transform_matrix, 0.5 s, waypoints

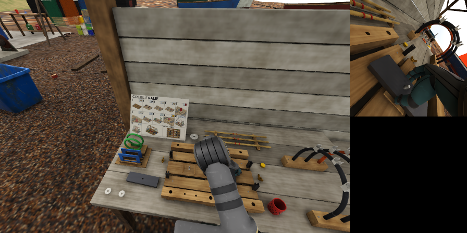R 469 -84 47, -7 -1 -100, 1 -100 1, 48, tips 15 10 105, 21 70 105, 6 70 105. Base. Camera 25 170 812, 75 10 -65, 13 -99 0
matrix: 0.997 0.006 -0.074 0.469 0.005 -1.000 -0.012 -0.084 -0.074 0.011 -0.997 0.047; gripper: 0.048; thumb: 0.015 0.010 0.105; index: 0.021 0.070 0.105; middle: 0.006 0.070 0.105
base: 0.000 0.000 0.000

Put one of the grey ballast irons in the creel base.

matrix: 0.997 0.005 -0.074 0.468 0.004 -1.000 -0.014 -0.083 -0.074 0.014 -0.997 0.042; gripper: 0.049; thumb: 0.016 0.008 0.105; index: 0.020 0.072 0.105; middle: 0.005 0.072 0.105
base: 0.000 0.001 0.000
